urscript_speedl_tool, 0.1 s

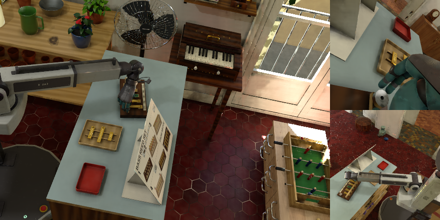R 9 1513 1294, 0 100 0, -34 0 -94, 33, tips 15 23 122, 24 72 123, 6 71 123, -8 31 78, -18 32 70. Base. Camera 1584, 11 75 65, 99 -14 0

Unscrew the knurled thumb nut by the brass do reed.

speedl(in_tool([0.000, 0.000, 0.000, 0.00, 0.00, 0.00]), a=5)
rq_move(169)
set_thumb([-0.001, 0.024, -0.002])
set_index([0.000, 0.000, 0.000])
set_middle([0.000, 0.000, 0.000])
set_ring([0.000, 0.000, 0.000])
set_little([0.000, 0.000, 0.000])
set_base([0.000, 0.000, 0.00])
